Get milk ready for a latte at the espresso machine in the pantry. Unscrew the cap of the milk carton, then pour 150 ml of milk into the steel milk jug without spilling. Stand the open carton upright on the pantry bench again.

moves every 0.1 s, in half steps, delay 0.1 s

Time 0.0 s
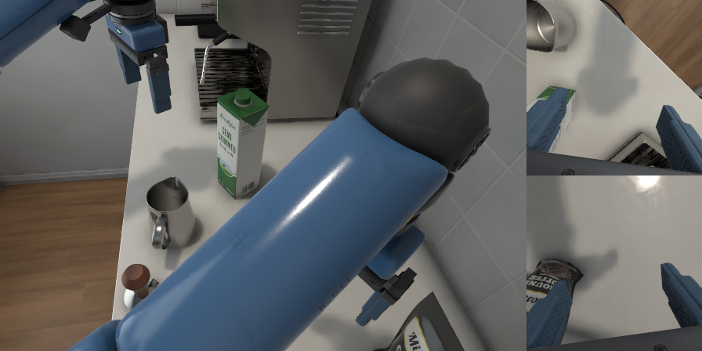C548 R528591292500600500434500575094e471556242 L457589373500600500434500575094e400556323

hold
R495498506502510499500 L503500498504494495500
R488494517505524496500 L506502495507484487500
R478490530509540493500 L511504491510472477500
R469488539514556492500 L516506488514460469500
R464486545516566495500 L519508483514448459500
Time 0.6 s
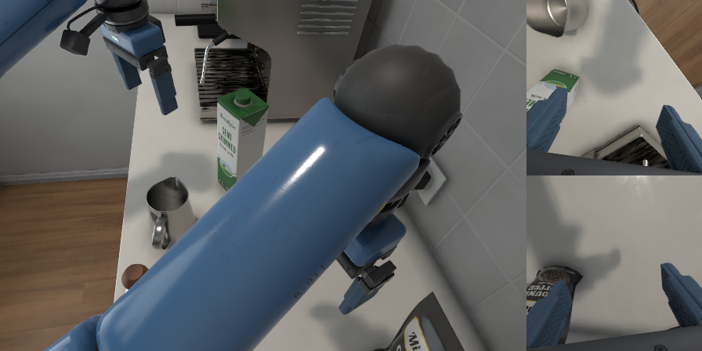C548 R525590297504600505453498588094e469558243 L460590372512599507423505564094e398561320

R464486548518568497500 L523508480509438453500
R464486548517568499500 L524508476501434449500
R466486547518570501500 L526510475492434448500
R464486548518570504500 L526512472482434448500
R462486549519570508500 L526510472477436447500
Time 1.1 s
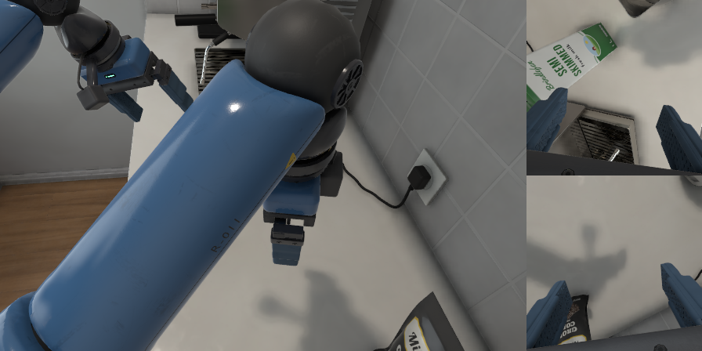C548 R515586310513598515516483597094e461562246 L466593366545585526411543510094e386578307

R462486549520570510500 L524510472471440446500
R463484547520568510500 L522510473467444447500
R463484547520568513500 L523510477461444449500
R463486547519568515460 L522514483455446449500
R463486547518568517460 L522518493454448450500
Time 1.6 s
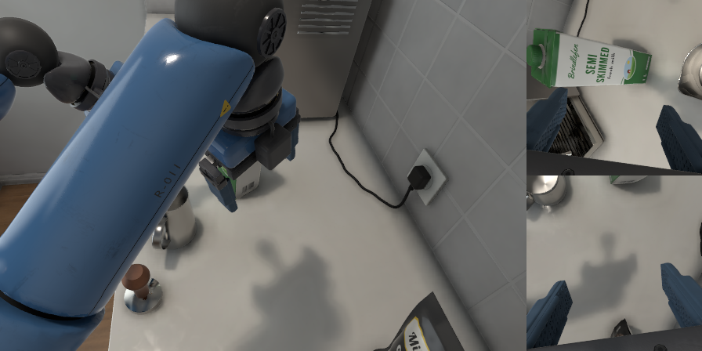C548 R505582324516596524574473562094e456562250 L473595359566567534452572449094e375586297

R462486549518568517460 L522522503450450452500
R464486548517566519500 L523524510447452455500
R466486544517562519461 L520524513447454455500
R467488539513556517500 L519522511449458456500
R472490532512548516500 L517520509452464461500
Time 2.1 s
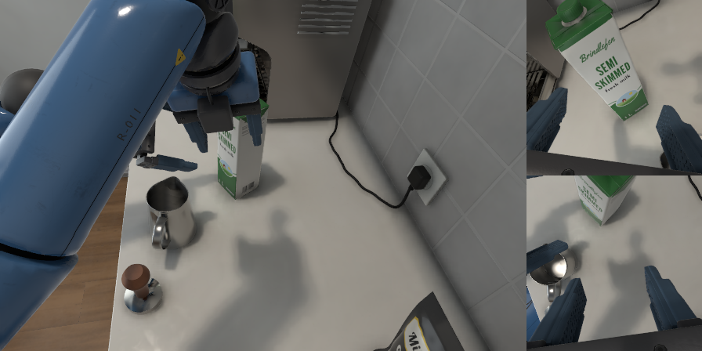C548 R494578338516594529599484498052e450558257 L480603361577552538519538410094e371589293

R478492524510538513500 L513516507459470466500
R485494517507528509500 L512512506467474470500
R491496512505516506500 L511510504476480478500
R496498505 L507508502481486485500
R500498500500502500500 L504502502487492490500
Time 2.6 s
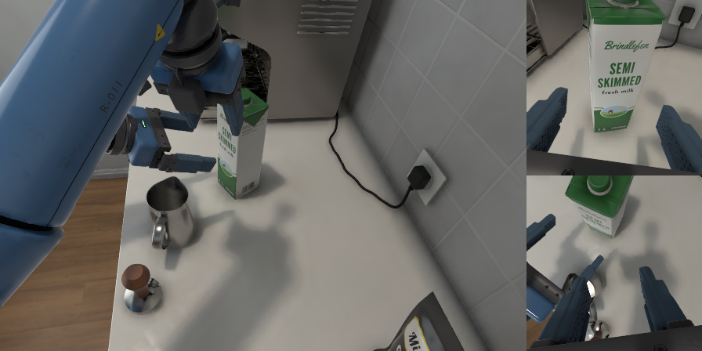C548 R491577342515594531596493475052e449556259 L483606362580544541545503410094e371589293

hold
hold
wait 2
L515508506
L529516515
R500500500 L539522521
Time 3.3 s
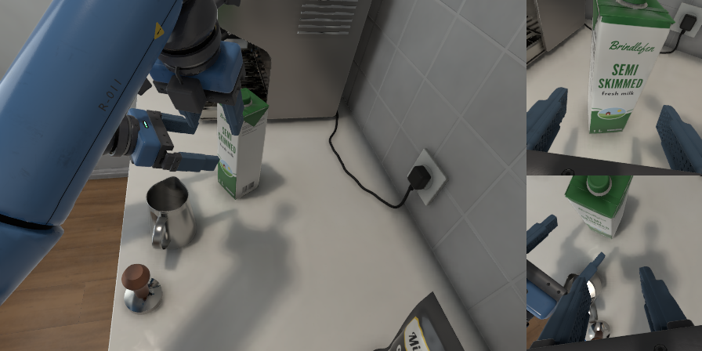C548 R491577342516594531596492474052e449556260 L484607363580544541546500411094e372588293

L546526523
L548526526
L547524524
L542522521
L535518519500498500494
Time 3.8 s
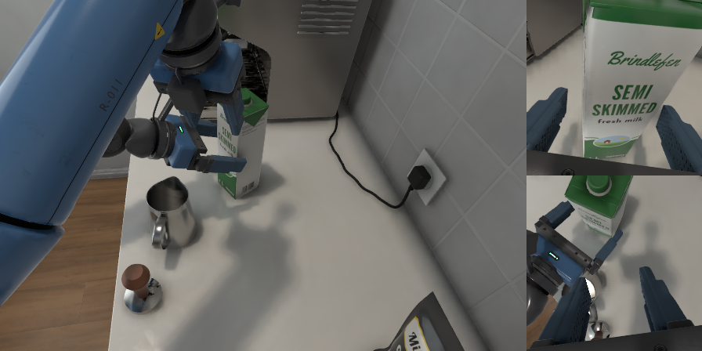C548 R491577342516594531596492474052e449556260 L498615370580544541546500411094e386579302

L527514515
L519510511500500500500
L509506505
hold
hold
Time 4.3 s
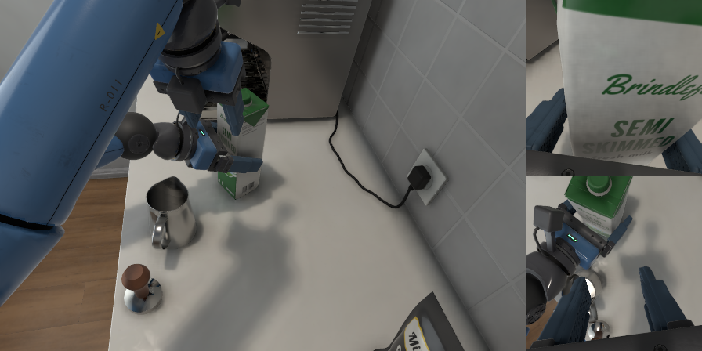C548 R491577342516594531596492474052e449556260 L504618374580544541546500411088e392575306

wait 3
L500500500500500500496
hold
hold
L500498500
L500498500500500500496
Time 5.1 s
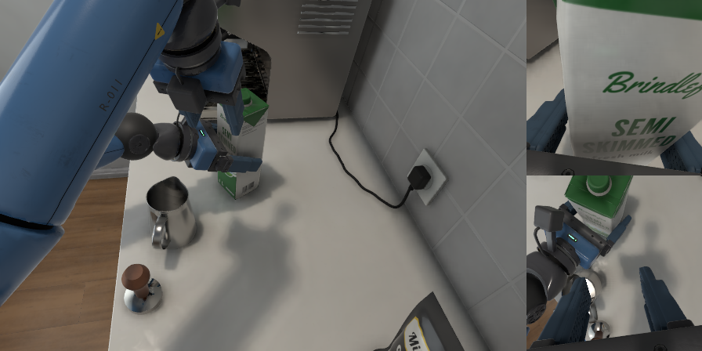C548 R491577342516594531596492474052e449556260 L504618374580544541546500411084e392575306

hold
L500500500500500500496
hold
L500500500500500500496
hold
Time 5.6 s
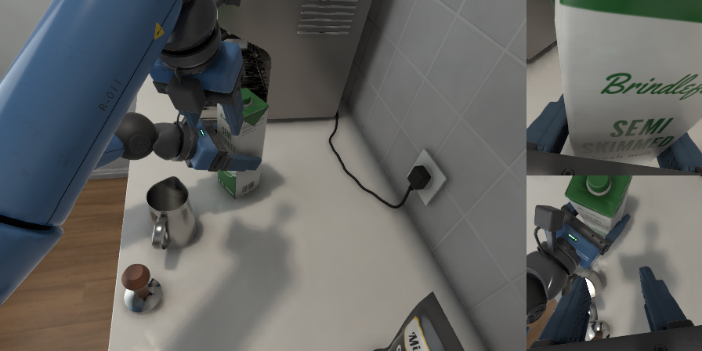C548 R491577342516594531596492474052e449556260 L504618374580544542546500411076e392574306

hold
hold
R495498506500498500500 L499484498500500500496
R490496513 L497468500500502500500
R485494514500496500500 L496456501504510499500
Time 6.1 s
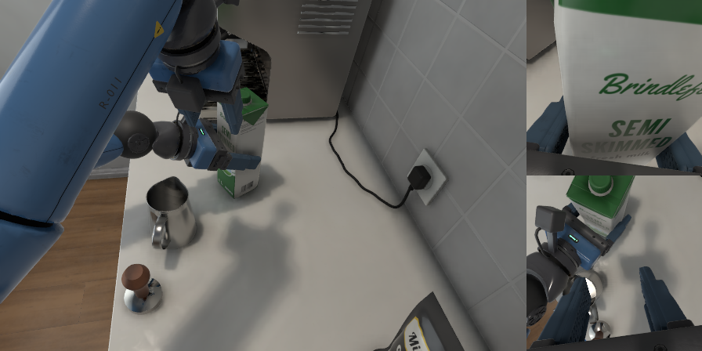C548 R490577344515594531597492475052e449555260 L504615374580544541546500411074e391575305

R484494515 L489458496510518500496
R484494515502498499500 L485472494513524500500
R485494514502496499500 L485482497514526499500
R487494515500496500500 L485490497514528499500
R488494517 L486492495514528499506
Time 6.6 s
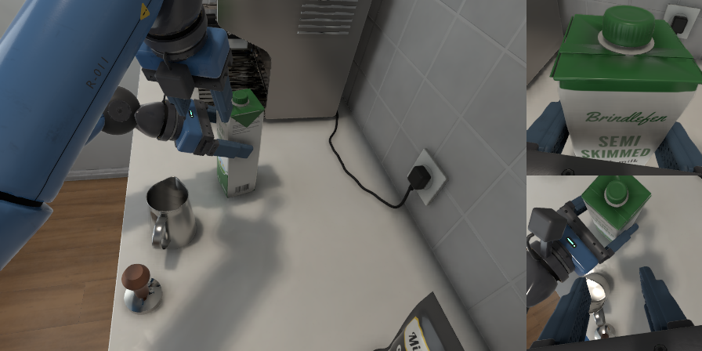C548 R486575347515594532597492478052e447553262 L500608373587540529528510404076e387577306

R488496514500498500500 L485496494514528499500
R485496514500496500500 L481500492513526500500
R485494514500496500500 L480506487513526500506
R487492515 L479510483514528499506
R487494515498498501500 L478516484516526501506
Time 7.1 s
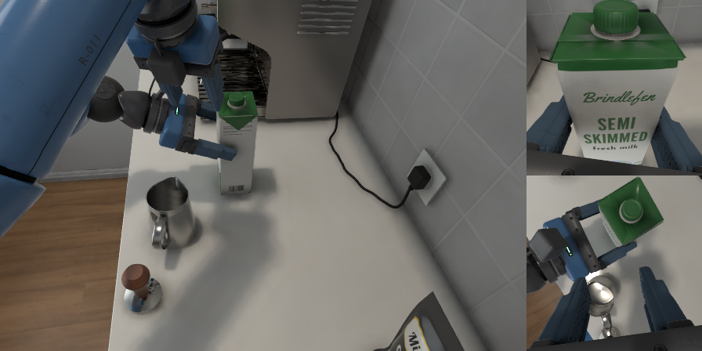C548 R482574352514594532598492481052e446550265 L495608370593536509500523403075e383578310

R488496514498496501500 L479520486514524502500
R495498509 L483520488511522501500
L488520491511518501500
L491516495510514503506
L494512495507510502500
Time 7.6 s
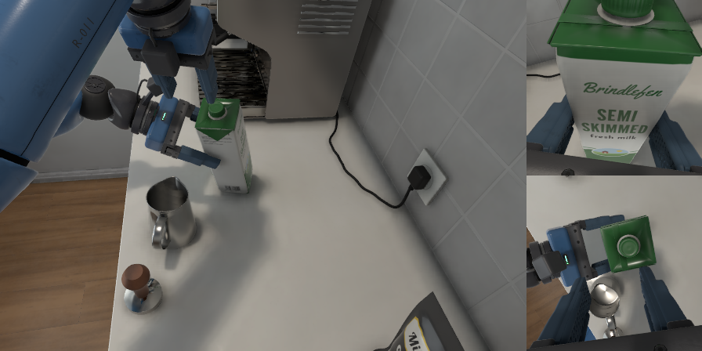C548 R481573354513594532598492483052e445548267 L491611366593535494482533407069e381577313

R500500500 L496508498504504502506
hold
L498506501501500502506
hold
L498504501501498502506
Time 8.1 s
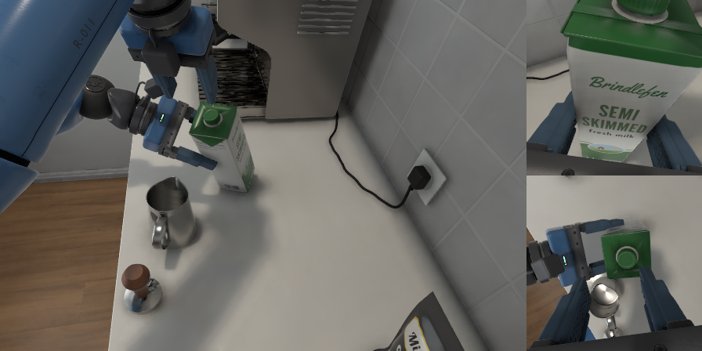C548 R481573354513594532598492482052e445548267 L490611366593535493480534408067e381577313

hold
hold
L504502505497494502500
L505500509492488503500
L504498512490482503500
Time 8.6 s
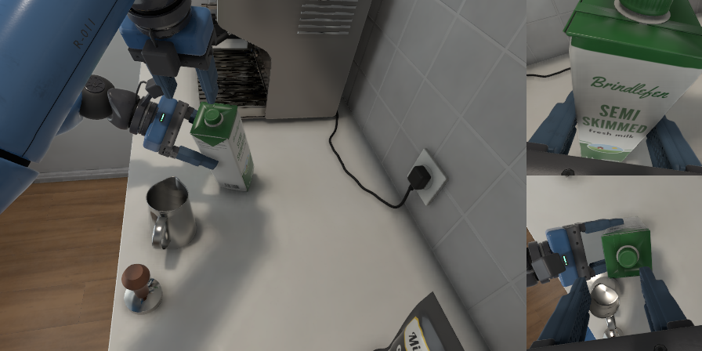C548 R481573354513594532598492482052e445548267 L491611367593537496484531406066e381578312

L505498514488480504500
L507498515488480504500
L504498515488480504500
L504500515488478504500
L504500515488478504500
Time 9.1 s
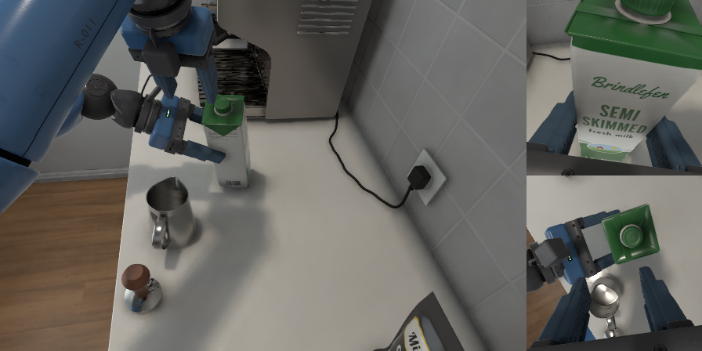C548 R481573354513594532598492482052e445548267 L492611371591541510502519402066e382578310

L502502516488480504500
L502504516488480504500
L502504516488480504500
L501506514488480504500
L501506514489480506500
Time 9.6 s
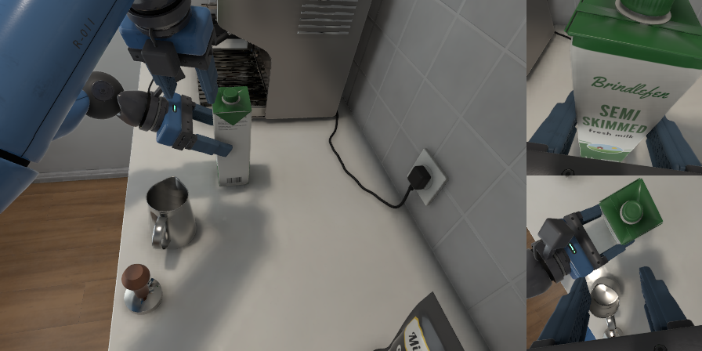C548 R481573354513594532598492482052e445548267 L493611375586547521520508402066e383578309

L500506513489482506500
L500508510491488505500
L499506506495492504500
L500506503
hold
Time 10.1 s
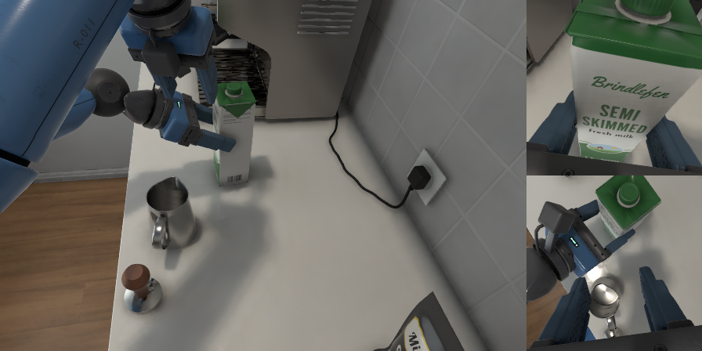C548 R481573354513594532598492482052e445548267 L493611378582551527531501405066e385577309

hold
hold
L498506501501500502522
hold
hold
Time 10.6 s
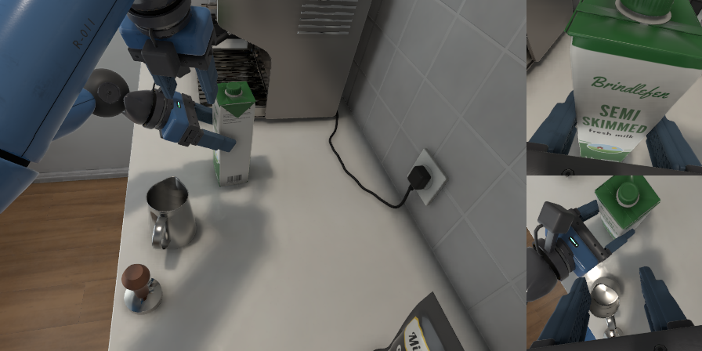C548 R481573354513594532598492482052e445548267 L493611378582550527531501405066e385577309

hold
L503498500501500502500
hold
hold
hold
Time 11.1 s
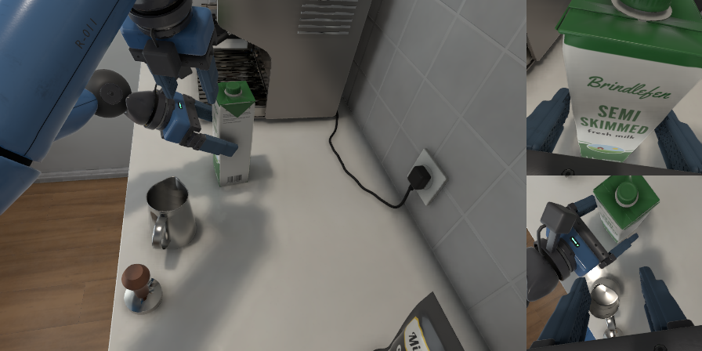C548 R481573354513594532598492482052e445548267 L493612378581551527531502405088e385577309

hold
L510512503501500494500
L521524507503500490500
L526528508501500489500
L526526508500500487490
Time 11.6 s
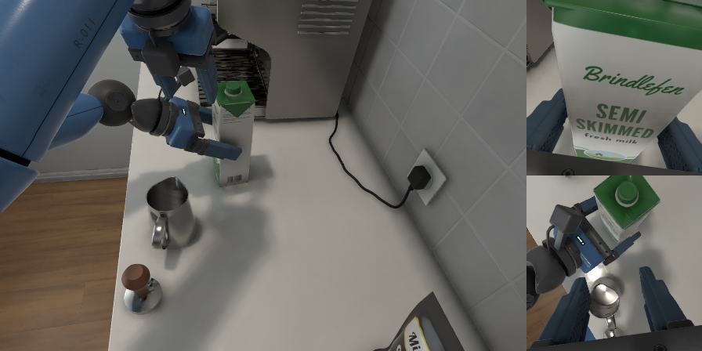C548 R481573354513594532598492482052e445548267 L496616379584547528531502405088e386576310

L522522506501500489500
L514516505502500493500
L505508504502498496500
hold
L500498500500500500500
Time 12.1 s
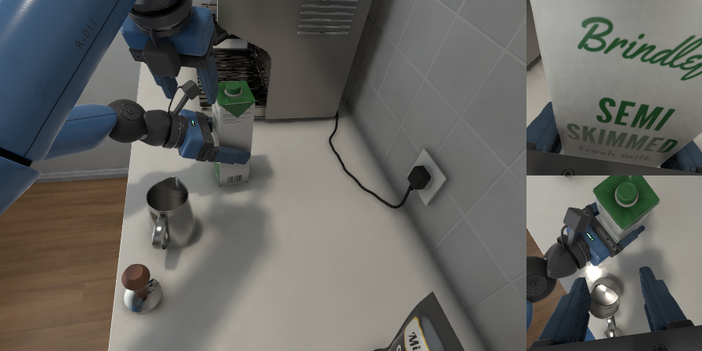C548 R481573354513594532598492482052e445548267 L500620380587540529531500405078e392570314

hold
hold
hold
L500500497500500500496
hold
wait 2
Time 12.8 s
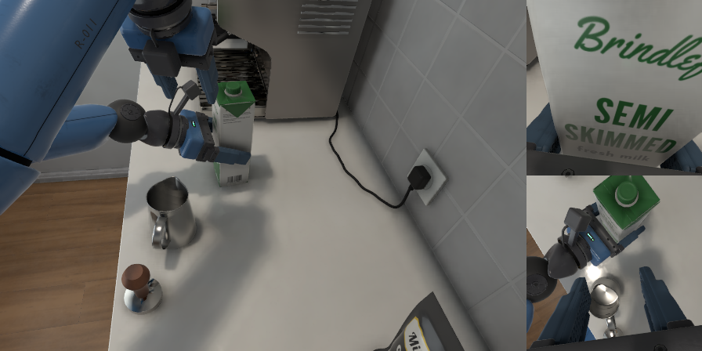C548 R481573354513594532598492482052e445548267 L500620380587541529531500405074e392570314

L500498500500500500496
hold
L500498500500500500496
hold
L500498500500500500496
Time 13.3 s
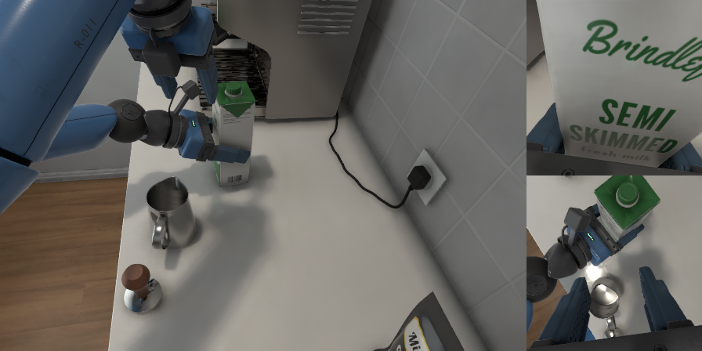C548 R481573354513594532598492482052e445548267 L500620380587541529531500405071e392570314

hold
hold
hold
hold
hold
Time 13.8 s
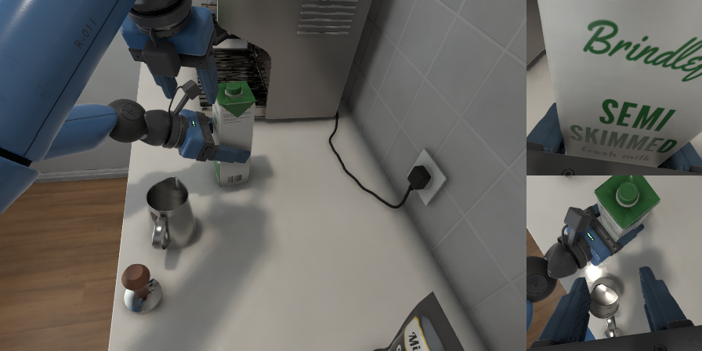C548 R481573354513594532598492482052e445548267 L500620380587541529531500405071e392570314

hold
L499482498
L499466498502502499500
L495456494506510498500
L487456487512518499500
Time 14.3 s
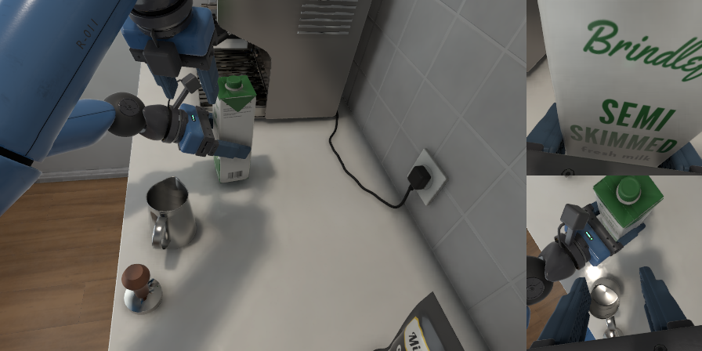C548 R481574354513594532598493482052e445548267 L500616380587540527530501405071e391572313

L486468485516522498500
L486480485516522498500
L487490483516522498500
L487492483516524498500
L487498480515524496500
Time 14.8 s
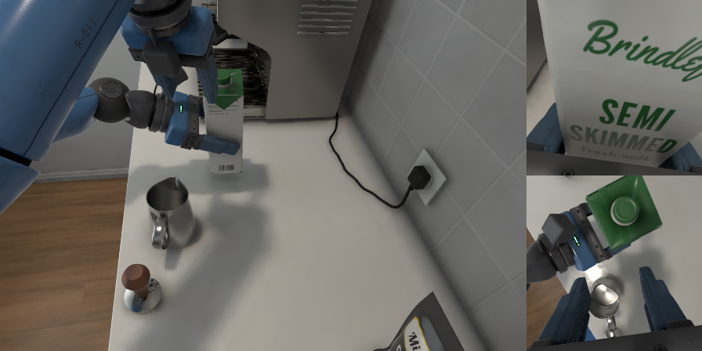C548 R481573354513594532598493482052e445548267 L497610376592536514510514402071e386575313

L487504477513524497500
L486510475514524499500
L488508474516522498500
L489508476514520499500
L490510480512516499500
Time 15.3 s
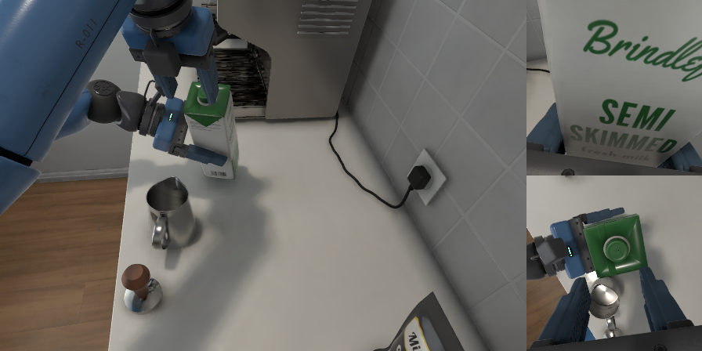C548 R481574354513594532598493482052e445548267 L493613370594533498488528405071e384575314

L492506486509512498500
L493504488506510501500
L497500492503506500500
hold
hold
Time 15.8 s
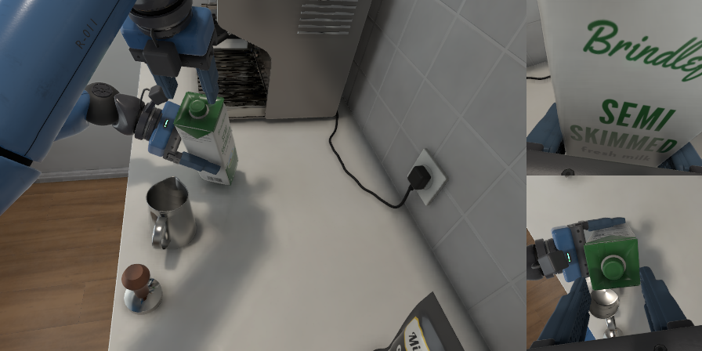C548 R481574354513594532598493482052e445548267 L492614367594533492480533408071e383575315

R501512504
R502526509
R503532510
R503532510500500500467
R502526509
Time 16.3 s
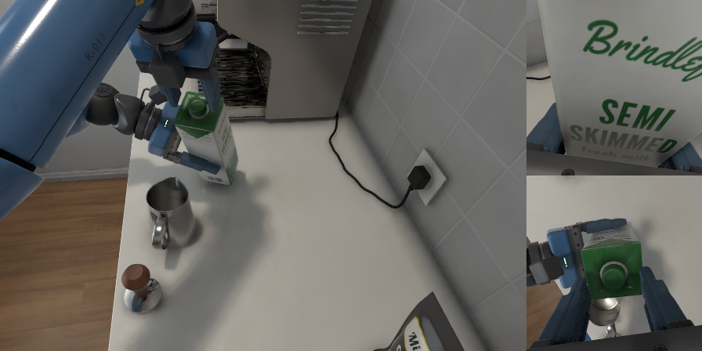C548 R482580357513594531598493482052e445547267 L492614367594533492480533408071e383575315

R501518504
R498510501
R499502498
hold
hold
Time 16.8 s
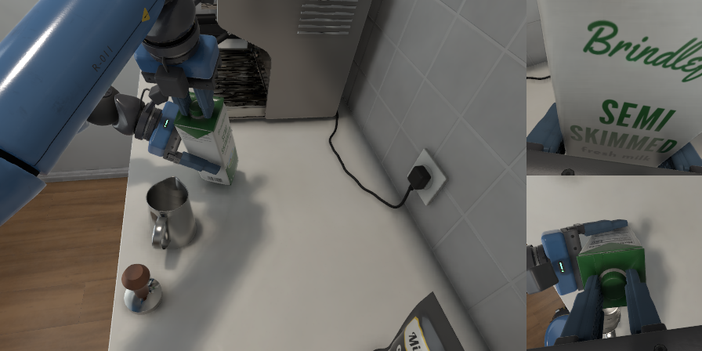C548 R482583357513594531598493482026e445547267 L492614367594533492480533408071e383575315

hold
hold
hold
hold
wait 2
R499498498499490496500
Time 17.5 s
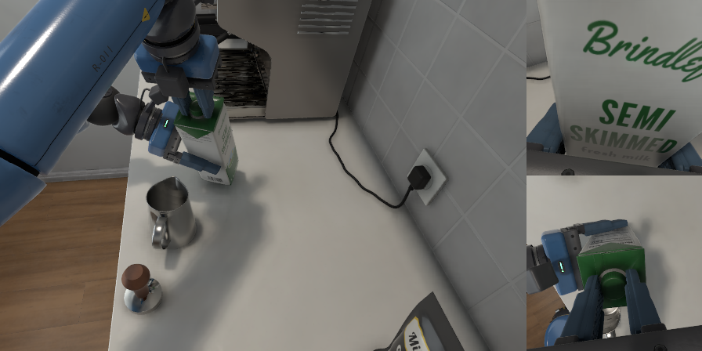C548 R482583357513594531598493482026e445547267 L492614367594533492480533408071e383575315

R499498498497476492500
R499498498496462488500
R499498498494448482500
R498498497490430477500
R499498498489418473500
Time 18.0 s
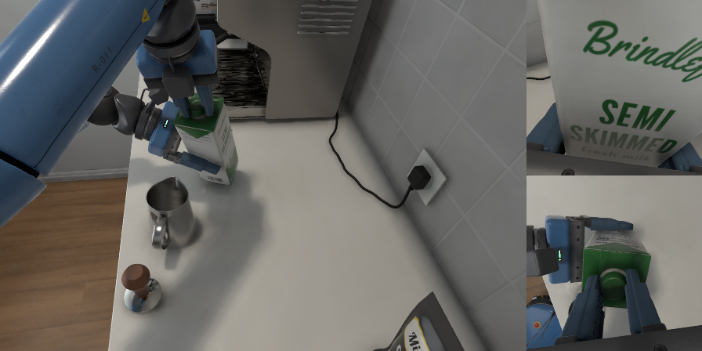C548 R482583357513594532598483511026e445548267 L492614367594533492480534408071e383575315

R499498498487410470500
R499498498488406469500
R499498498488404469500
R498498497487402467500
R498498497487402467500
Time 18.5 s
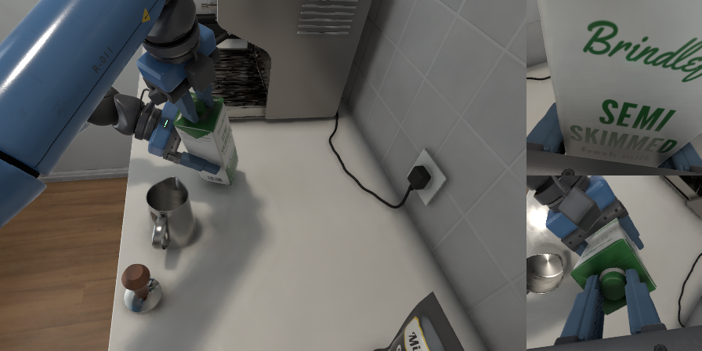C548 R482583357513594532539466585026e445548267 L492614367594533492480534408071e383575315

R497498500487404467500
R497498500486404468500
R499498498486402468500
R498498497488402469500
R498498497488404469500
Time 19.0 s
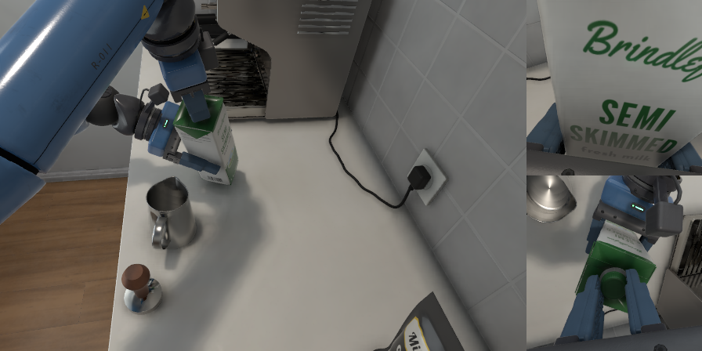C548 R482583357513594532446480582026e445548267 L492614367594533492480534408071e383575315

R498498497487404467500
R498498497486404468500
R499498498486402468500
R499498498486402468500
R498498497487404470500
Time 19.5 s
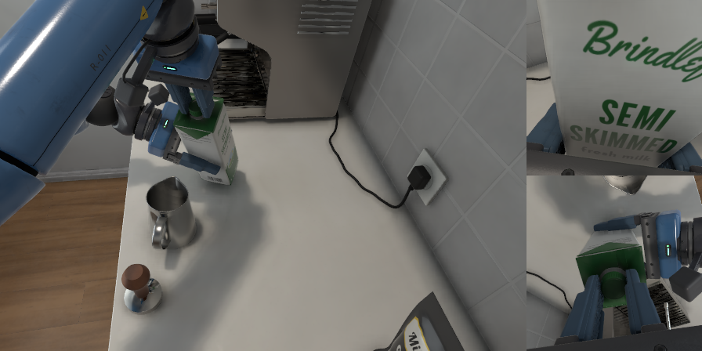C548 R482582357513594532401512505026e445547267 L492614367594533492480534408071e383575315

R498498497488404469500
R498498497487402467500
R498498497486402468500
R499498498486404468500
R499498498486404468500
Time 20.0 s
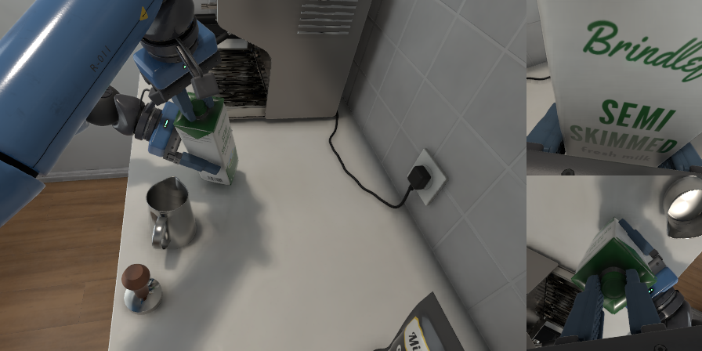C548 R482582357513594532444533424026e445548267 L492614367594533492480534408071e383575315

R498498497486402468500
R499498496487402467500
R500498497487404467500
R500498497488406469500
R499496498488414471500
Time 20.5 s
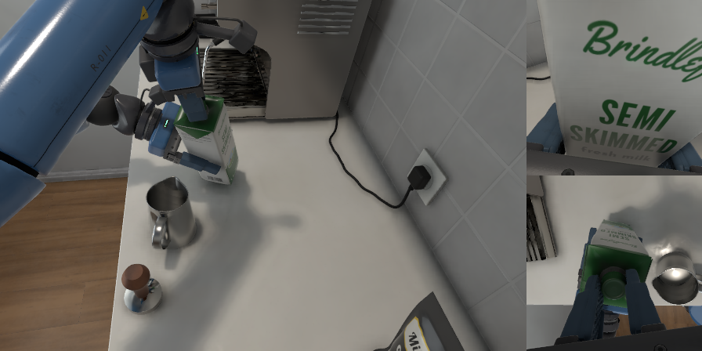C548 R482582357513594532537525411026e445548267 L492614367594533492480534408071e383575315

R499498498490426475500
R499498498493442481500
R499498498495460486500
R498494497497480492500
R498490497
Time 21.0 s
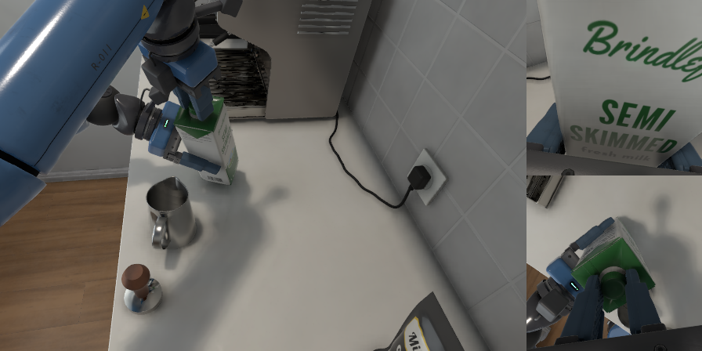C548 R482582357512594532581509442026e445548267 L492614367594533492480534408071e383575315

R496486495
R497482492
R497482492
R498482494
hold
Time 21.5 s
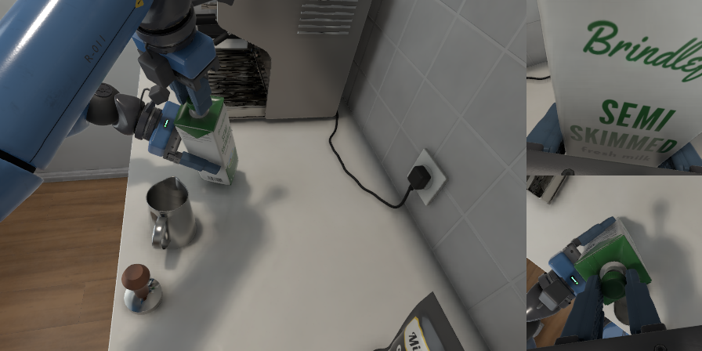C548 R481578356513594531583507444026e445548267 L492614367594533492480533408071e383575315

R498496497
hold
R499498498
R500500497 L497496500502500499500
R506512485506502498500 L496496501509500498500
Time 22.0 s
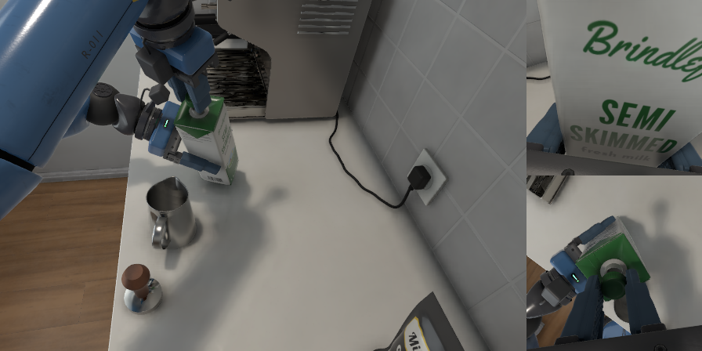C548 R481577355513594531583507444026e445548267 L492614367594533492480533408071e383575315

R514526469512506496500 L494496502516500498500
R524540449516508495500 L492494503522500496500
R531552433518510494500 L491492505526498495500
R532560424514512495500 L489492506528498496500
R534564420509514495500 L488492504528500496500
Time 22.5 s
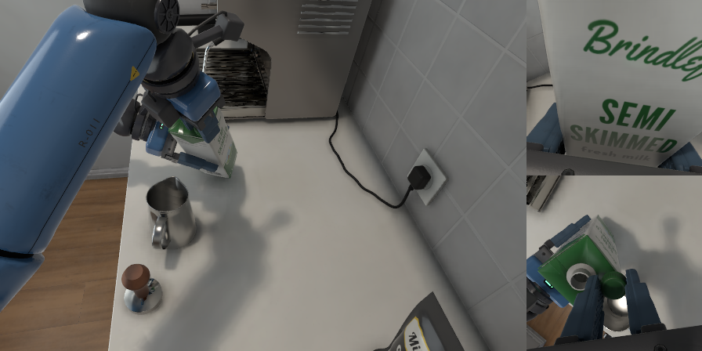C548 R487588343519589542579511440026e443569250 L490614368595531498482550416071e380578312

R533566421508516497500 L488492507529500495500
R532568424504516499500 L489494509529500495500
R532574430498514501500 L491494507526500495500
R529584442495512504500 L489494506528498496500
R521596468487508510500 L489494506529498495500
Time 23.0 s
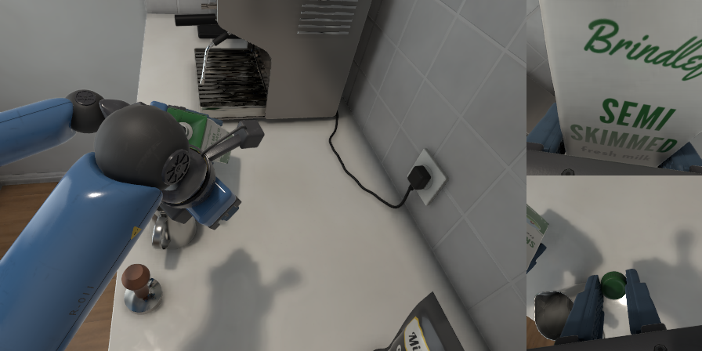C548 R496607323526587542570513430026e441582233 L487613370596527506485572432071e377581309

R514602495478506514500 L489492506529500495500
R508594507475504517500 L488494507528500496500
R502584506475502517500 L489494509526500495500
R500568503478502514500 L492494506525500496500
R496552498481500512500 L492494503522500496500
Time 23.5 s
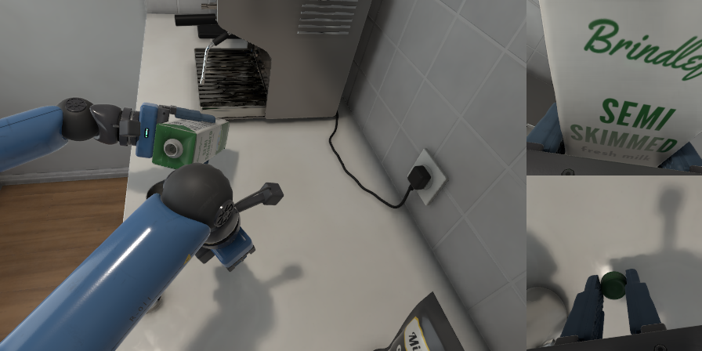C548 R499632322515596524566508425026e446575240 L485611372597521513488586451071e375583307

R496538495489500506500 L493492501518500497500
R498526494495500504500 L493494501512500499500
R498512497498500501500 L497494500507500499500
hold
R499500498 L499496498
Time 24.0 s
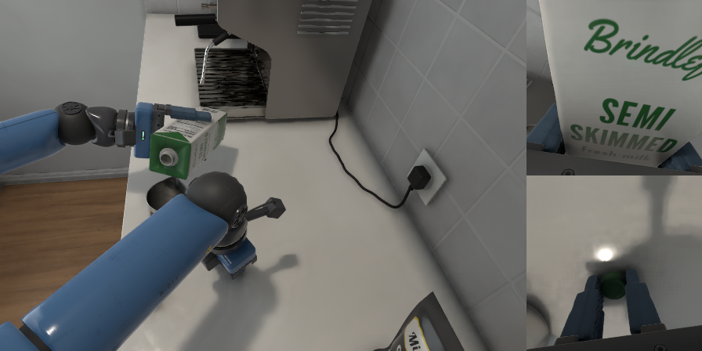C548 R499642321509599514565505424026e450568247 L483611373597517515490592463071e374584306

hold
R499498498500500500520
hold
hold
hold
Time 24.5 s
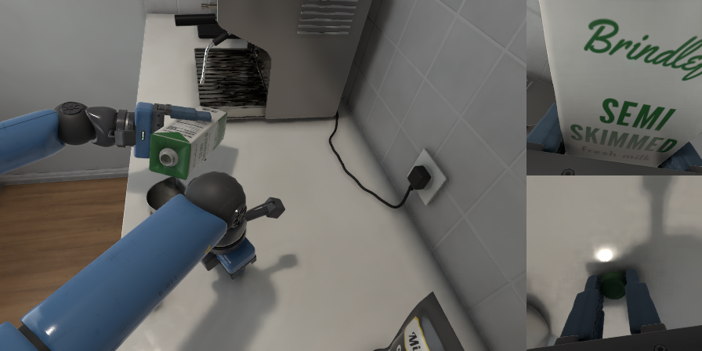C548 R499642321509599514565505424026e450568247 L483611373597517515490593463071e373584306

R500500500
hold
R500496500
R500482500505500496500
R500466500509500493500
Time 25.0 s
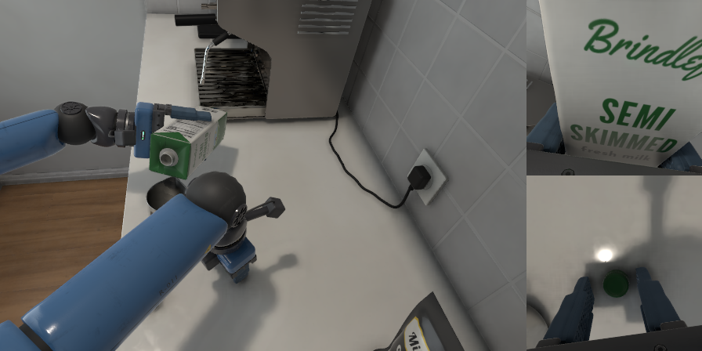C548 R499642321509599514565505424046e450568247 L483611373597517515490592463071e373584306

R501456502517498487500
R502450503527498479500
R500444500530498474500
R499436496531496471500
R495426494531494471500
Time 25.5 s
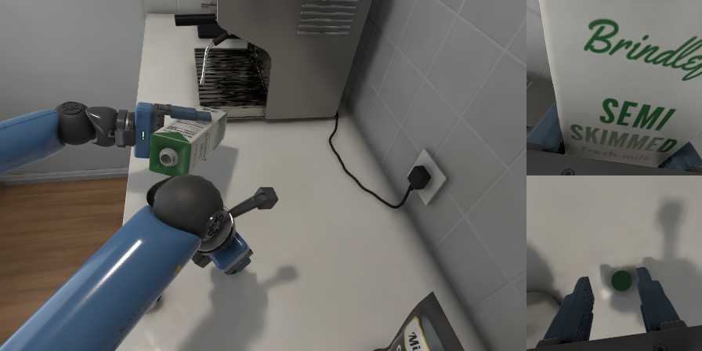C548 R499630322524591533567509426046e442580235 L483611373597517515490592463071e373584306

R484422492531494471500
R457434500528490474500
R429450509523482474500
R409466517519478475500
R402478520514478479540
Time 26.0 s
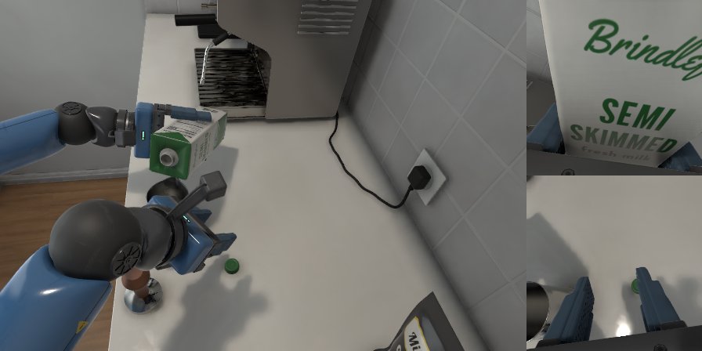C548 R488611322541569560578508437046e427591217 L484611373597517515490593463071e373584306

R408484521512478483540
R416486519510480487540
R428490515509482488540
R441492512508484491534
R456492509505488494500
